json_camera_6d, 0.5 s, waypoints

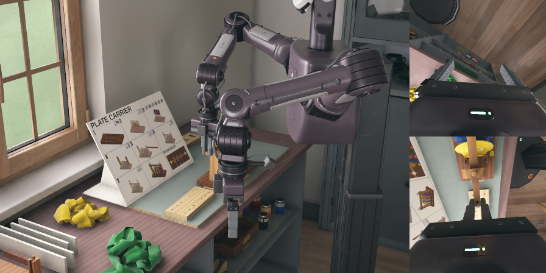R 10 54 2067, 0 93 36, 87 18 -46, 13. L 65 199 1384, 0 93 37, -1 37 -93, 110. Base. Camera 973, 0 -93 -36
{"right": {"position": [0.010, 0.054, 2.067], "rotation": [0.497, -0.310, 0.810, 0.868, 0.182, -0.463], "gripper": 0.013}, "left": {"position": [0.065, 0.199, 1.384], "rotation": [1.000, 0.004, -0.008, -0.009, 0.366, -0.930], "gripper": 0.110}, "base": [0.000, 0.000, 0.000]}

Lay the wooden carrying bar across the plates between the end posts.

{"right": {"position": [0.017, 0.050, 2.077], "rotation": [0.496, -0.318, 0.808, 0.868, 0.181, -0.462], "gripper": 0.008}, "left": {"position": [0.065, 0.199, 1.384], "rotation": [1.000, 0.005, -0.007, -0.009, 0.365, -0.931], "gripper": 0.110}, "base": [0.000, 0.000, 0.000]}
